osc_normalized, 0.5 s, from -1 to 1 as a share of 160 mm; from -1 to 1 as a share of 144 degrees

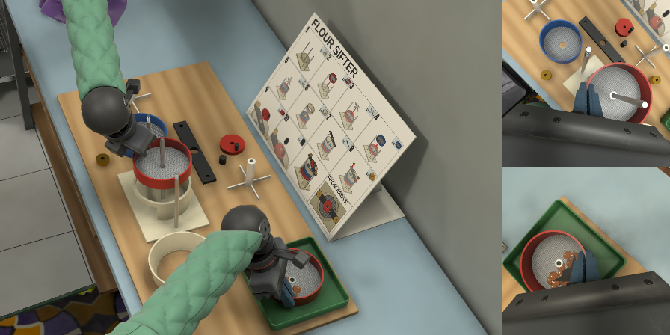R 949 -16 41, 46 -9 -88, -19 -98 0, 2. L 638 267 140, 23 41 -88, 86 -51 -1, 2. Base. Camera 779 -906 1369, 5 68 -73, 100 0 7

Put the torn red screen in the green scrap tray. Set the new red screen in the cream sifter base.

[-0.001, 0.001, -0.007, 0.000, 0.000, 0.000, 1.00, -0.003, 0.000, -0.250, 0.000, 0.000, 0.000, 0.99, 0.000, 0.000, 0.000]
